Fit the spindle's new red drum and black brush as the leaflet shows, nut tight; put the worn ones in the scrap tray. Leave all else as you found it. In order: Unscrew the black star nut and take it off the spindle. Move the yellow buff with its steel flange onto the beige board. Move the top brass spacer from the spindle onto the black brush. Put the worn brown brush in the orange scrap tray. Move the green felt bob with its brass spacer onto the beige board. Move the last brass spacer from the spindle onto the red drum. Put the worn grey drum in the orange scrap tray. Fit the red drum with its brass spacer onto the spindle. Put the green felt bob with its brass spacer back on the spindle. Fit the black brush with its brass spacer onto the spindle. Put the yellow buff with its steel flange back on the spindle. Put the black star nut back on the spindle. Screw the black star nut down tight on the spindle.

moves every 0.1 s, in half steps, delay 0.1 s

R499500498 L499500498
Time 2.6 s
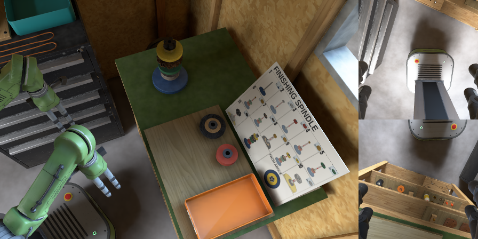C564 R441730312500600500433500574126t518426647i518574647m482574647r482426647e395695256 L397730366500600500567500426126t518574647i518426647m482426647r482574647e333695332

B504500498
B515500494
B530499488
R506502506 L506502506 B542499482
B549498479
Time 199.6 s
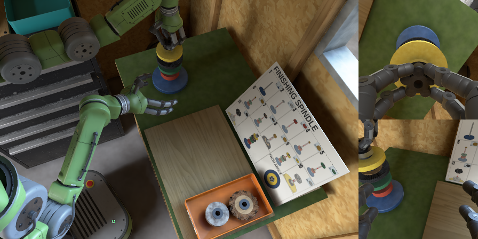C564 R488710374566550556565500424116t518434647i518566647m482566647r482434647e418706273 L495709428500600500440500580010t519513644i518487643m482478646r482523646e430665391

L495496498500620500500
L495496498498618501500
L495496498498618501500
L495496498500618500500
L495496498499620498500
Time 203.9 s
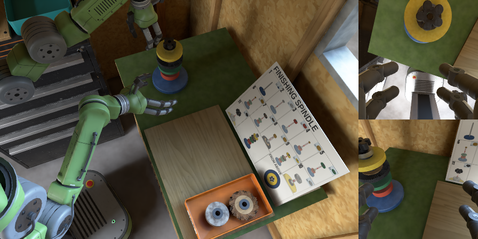C564 R488710374566550556565500424116t518434647i518566647m482566647r482434647e418706273 L476692417500600500565500424052t518534647i518466647m482466647r482534647e412655382

hold
hold
hold
hold
hold
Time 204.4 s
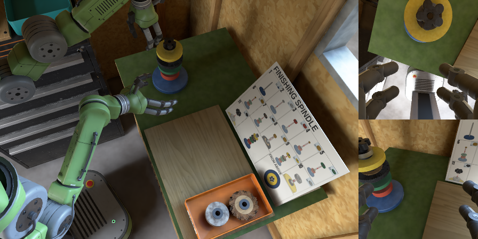C564 R487709374566550556565500424116t518434647i518566647m482566647r482434647e418706273 L476692417500600500565500424052t518534647i518466647m482466647r482534647e412655382

hold
hold
hold
hold
hold
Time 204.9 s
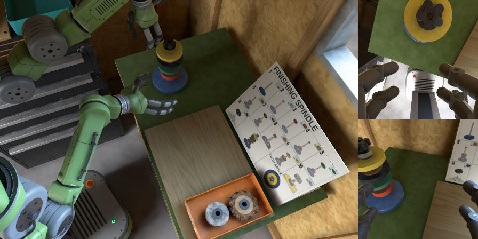C564 R488710374566550556565500424116t518434647i518566647m482566647r482434647e418706273 L476692417500600500565500424052t518534647i518466647m482466647r482534647e412655382

hold
hold
hold
hold
hold
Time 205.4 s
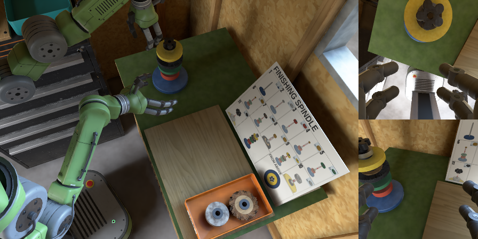C564 R488710374566550556565500424116t518434647i518566647m482566647r482434647e418706273 L476692417499600500565500424052t518534647i518466647m482466647r482534647e412655382

done
